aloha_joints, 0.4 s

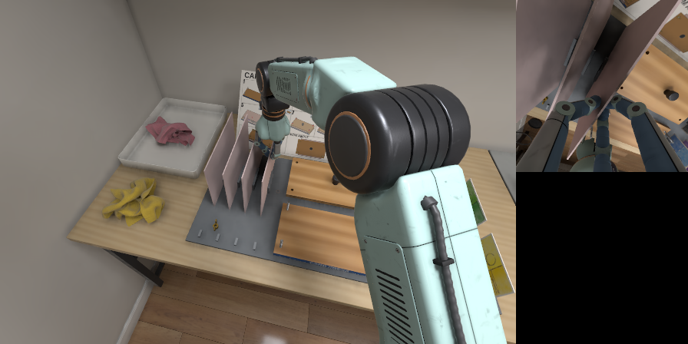R joints -30 42 68 -4 64 121, 535 302 195, 0 -1 -100, 0 -100 1, 0, tips 0 -9 147, 7 5 146, -5 5 146. Torso joints 293. Base. Camera 44 227 738, 60 14 -79, 23 -97 0
[-0.515, 0.738, 1.179, -0.074, 1.125, 2.113, 0.00, 0.000, -0.009, 0.147, 0.007, 0.005, 0.146, -0.005, 0.005, 0.146, 0.293, 0.000, 0.000, 0.000]

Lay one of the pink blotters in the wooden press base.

[-0.516, 0.726, 1.167, -0.073, 1.148, 2.112, 0.01, 0.000, 0.004, 0.140, -0.009, -0.005, 0.136, 0.009, -0.006, 0.135, 0.293, 0.000, 0.000, 0.000]
